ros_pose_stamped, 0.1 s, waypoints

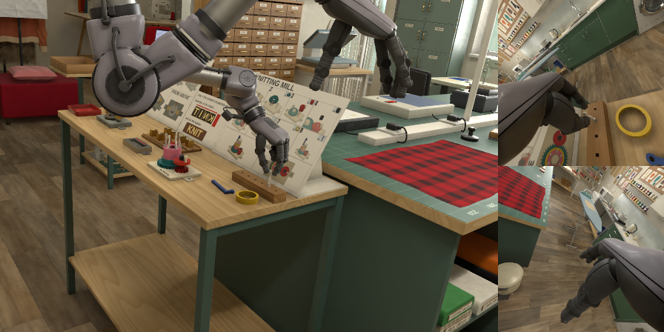R 429 -279 389, 1 0 -100, 100 -1 1, 96, tips 15 -12 123, 26 105 124, 5 106 125, -16 106 122, -40 102 103. L 425 195 76, 10 -7 -99, -78 62 -12, 5, tips 15 -32 124, 22 -60 125, 5 -43 74, -11 -40 66, -27 -37 59. Base. Camera 168 -951 496, 16 93 -33, 99 -13 9
right_pose: {position: {x: 0.4291, y: -0.2793, z: 0.3886}, orientation: {x: 0.709, y: 0.705, z: 0.004, w: 0.004}}
right_gripper: {position: 0.0960}
right_thumb: {thumb_x: 0.0150, thumb_y: -0.0121, thumb_z: 0.1231}
right_index: {index_x: 0.0259, index_y: 0.1055, index_z: 0.1244}
right_middle: {middle_x: 0.0050, middle_y: 0.1064, middle_z: 0.1253}
right_ring: {ring_x: -0.0161, ring_y: 0.1062, ring_z: 0.1217}
right_little: {little_x: -0.0397, little_y: 0.1020, little_z: 0.1032}
left_pose: {position: {x: 0.4246, y: 0.1949, z: 0.0761}, orientation: {x: -0.435, y: 0.899, z: -0.053, w: 0.029}}
left_gripper: {position: 0.0049}
left_thumb: {thumb_x: 0.0145, thumb_y: -0.0319, thumb_z: 0.1243}
left_index: {index_x: 0.0216, index_y: -0.0604, index_z: 0.1254}
left_middle: {middle_x: 0.0050, middle_y: -0.0433, middle_z: 0.0742}
left_ring: {ring_x: -0.0113, ring_y: -0.0402, ring_z: 0.0661}
left_little: {little_x: -0.0270, little_y: -0.0373, little_z: 0.0593}
base: {forward: 0.0000, left: 0.0000, turn_left: 0.000}

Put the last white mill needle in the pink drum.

right_pose: {position: {x: 0.4288, y: -0.2789, z: 0.3884}, orientation: {x: 0.707, y: 0.707, z: 0.000, w: 0.000}}
right_thumb: {thumb_x: 0.0150, thumb_y: -0.0120, thumb_z: 0.1231}
right_index: {index_x: 0.0259, index_y: 0.1054, index_z: 0.1244}
right_ring: {ring_x: -0.0161, ring_y: 0.1062, ring_z: 0.1218}
left_pose: {position: {x: 0.4246, y: 0.1945, z: 0.0765}, orientation: {x: -0.435, y: 0.899, z: -0.050, w: 0.027}}
left_gripper: {position: 0.0004}
left_thumb: {thumb_x: 0.0151, thumb_y: -0.0372, thumb_z: 0.1243}
left_index: {index_x: 0.0211, index_y: -0.0557, index_z: 0.1254}
left_middle: {middle_x: 0.0050, middle_y: -0.0434, middle_z: 0.0735}
left_ring: {ring_x: -0.0115, ring_y: -0.0401, ring_z: 0.0654}
left_little: {little_x: -0.0272, little_y: -0.0372, little_z: 0.0593}
base: {forward: -0.0003, left: -0.0002, turn_left: 0.000}
